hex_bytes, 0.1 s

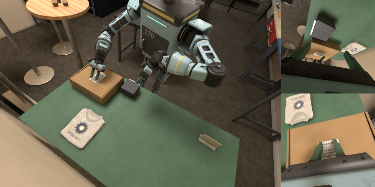R -281 784 690, -32 79 -52, -86 -2 50, 35. L 63 667 628, -49 87 0, -23 -12 -97, 110. Base. Camera 900, 8 81 58, 99 -10 0

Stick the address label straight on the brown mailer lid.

7F97FD8097F980B807AE48087FC7F9800800800000800800800
